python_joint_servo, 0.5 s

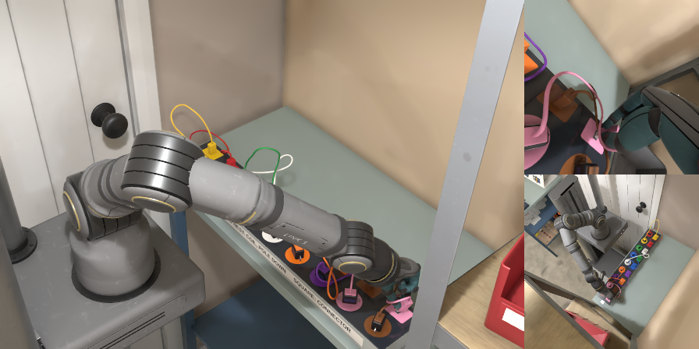R joints 96 42 52 109 -16 12 -44, 405 -333 923, 3 -13 -99, 99 -9 4, 0, tips 8 32 103, 13 49 105, 6 38 53. Torso joints 583. Base. Camera -250 -778 1838, 48 59 -65, 78 -62 1
arm.servo_j([1.681, 0.729, 0.902, 1.909, -0.287, 0.205, -0.761])
arm.gripper.move(0.000)
arm.move_thumb(0.008, 0.032, 0.103)
arm.move_index(0.013, 0.049, 0.105)
arm.move_middle(0.006, 0.038, 0.053)
torso.move(0.583)
base.move(0.000, 0.000, 0.000)

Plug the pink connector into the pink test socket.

arm.servo_j([1.694, 0.704, 0.921, 1.914, -0.275, 0.223, -0.755])
arm.move_thumb(0.013, 0.034, 0.103)
arm.move_index(0.014, 0.043, 0.104)
arm.move_middle(0.006, 0.037, 0.055)
